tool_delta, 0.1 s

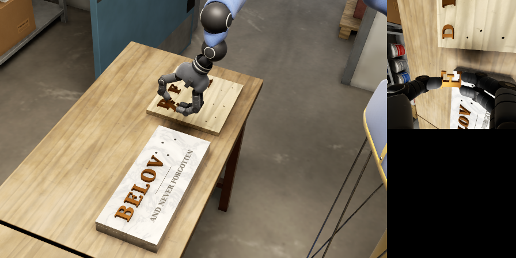R 16 1060 1239, -42 90 6, 84 42 -35, 35, tips 0 -30 159, 15 28 160, -15 28 160. Base. Camera 1182, 5 69 73, 100 -8 0

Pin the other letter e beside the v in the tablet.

R451513505484501501485t500508496i500493497m500493497 B500500500
